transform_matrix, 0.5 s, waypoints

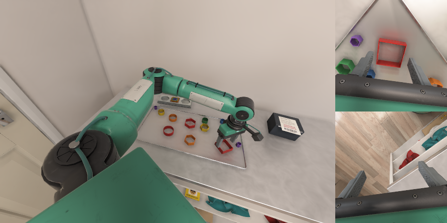R 430 -445 265, 0 0 -100, 0 100 0, 110. L 553 137 51, 0 0 -100, -92 39 0, 72. Base. Head 48 41. Camera 111 61 552, 51 56 -65, 74 -67 0
right matrix: -1.000 0.000 -0.002 0.430 0.000 1.000 0.002 -0.445 0.002 0.002 -1.000 0.265; gripper: 0.110
left matrix: -0.388 -0.922 -0.001 0.553 -0.922 0.388 0.003 0.137 -0.002 0.002 -1.000 0.051; gripper: 0.072
base: 0.000 0.000 0.000
head: 0.836 0.712

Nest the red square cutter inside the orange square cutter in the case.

right matrix: -1.000 0.000 -0.001 0.430 0.000 1.000 0.001 -0.445 0.001 0.001 -1.000 0.265
left matrix: -0.380 -0.925 -0.002 0.554 -0.925 0.380 0.004 0.138 -0.002 0.003 -1.000 0.031
head: 0.835 0.712
